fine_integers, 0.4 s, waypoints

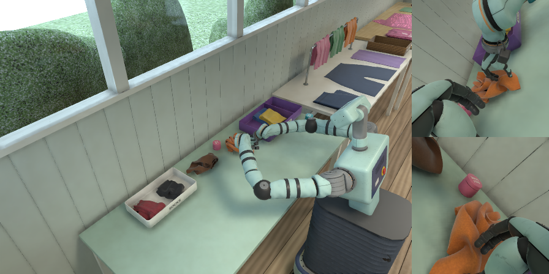R 695 3 51, 5 0 -100, 99 -10 5, 40, tips 13 13 104, 18 66 105, 3 65 105. L 625 181 162, 6 -7 -100, -64 76 -9, 48, tips 12 -9 104, 18 -70 105, 3 -69 105. Base. Camera -123 1302 1267, 54 -60 -59, -76 -64 -5
69494,273,5057,22964,20863,563,3962,1263,1312,10412,1787,6555,10519,337,6512,10509,62466,18099,16203,-10689,29124,-1321,4828,1242,-874,10430,1778,-6975,10513,333,-6950,10509,0,0,0

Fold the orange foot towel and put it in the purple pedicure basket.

69244,322,3917,22959,20866,572,3533,1262,1812,10412,1787,6255,10519,337,6412,10509,62463,18075,16191,-10738,29137,-1305,4864,1252,-850,10429,1774,-7007,10498,337,-6925,10508,-24,22,1
